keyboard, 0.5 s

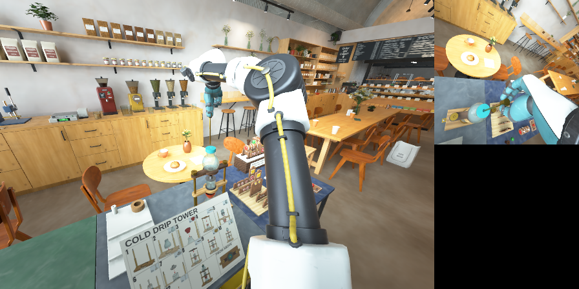R -30 158 695, 1 100 -2, -1 2 100, 9, tips 15 35 124, 24 58 125, 6 60 125, -10 43 56, -22 42 51. Base. Head -57 23. Camera 1501, 1 40 91, 100 -2 0

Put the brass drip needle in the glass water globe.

> d4 f3 w1 x9
